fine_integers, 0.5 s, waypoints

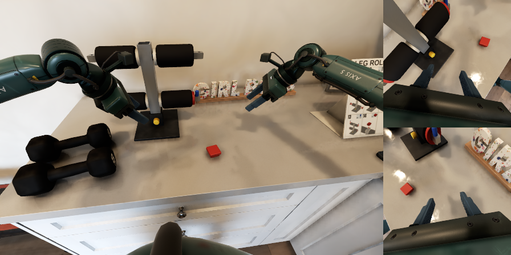R 589 -286 143, 31 49 -81, 91 -40 11, 62. L 515 98 179, 40 -40 -83, -88 -42 -22, 62. Base. Head -7 40. Camera 114 -10 443, 76 -9 -64, -12 -99 0
58928,-28595,14294,-23043,-15619,-8173,6195,51526,9814,17934,24032,-16177,8752,6234,0,0,0,-1201,6988

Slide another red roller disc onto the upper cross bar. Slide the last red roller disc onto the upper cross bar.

57943,-31119,12293,-23359,-14194,-7272,6195,49070,7858,12387,24177,-13140,7655,6234,3,0,0,-1209,6987
